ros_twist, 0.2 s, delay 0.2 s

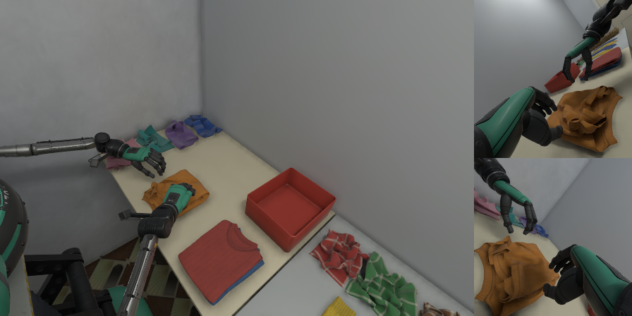R 452 57 78, 39 32 -86, 66 56 51, 31, tips 15 24 124, 21 70 125, 4 70 125, -13 71 122, -28 72 109. L 445 227 79, 37 -44 -82, -53 63 -57, 31, tips 15 -24 124, 21 -70 125, 4 -70 125, -13 -70 122, -28 -73 110. Base. Camera 227 -433 707, 54 55 -63, 75 -65 8

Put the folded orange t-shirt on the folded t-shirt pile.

right_twist: {linear: {x: -0.062, y: 0.023, z: 0.000}, angular: {x: -0.28, y: 0.33, z: 0.00}}
right_gripper: {position: 0.044}
right_thumb: {thumb_x: 0.000, thumb_y: -0.013, thumb_z: 0.000}
right_index: {index_x: 0.000, index_y: 0.013, index_z: 0.000}
right_middle: {middle_x: 0.000, middle_y: 0.013, middle_z: 0.000}
right_ring: {ring_x: 0.000, ring_y: 0.013, ring_z: 0.000}
right_little: {little_x: 0.000, little_y: 0.013, little_z: 0.000}
left_twist: {linear: {x: -0.044, y: -0.014, z: 0.010}, angular: {x: 0.35, y: 0.28, z: 0.05}}
left_gripper: {position: 0.043}
left_thumb: {thumb_x: 0.000, thumb_y: 0.015, thumb_z: 0.000}
left_index: {index_x: 0.000, index_y: -0.015, index_z: 0.000}
left_middle: {middle_x: 0.000, middle_y: -0.015, middle_z: 0.000}
left_ring: {ring_x: 0.000, ring_y: -0.018, ring_z: 0.000}
left_little: {little_x: 0.000, little_y: -0.017, little_z: 0.000}
cmd_vel: {linear: {x: 0.000, y: 0.000}, angular: {z: 0.00}}
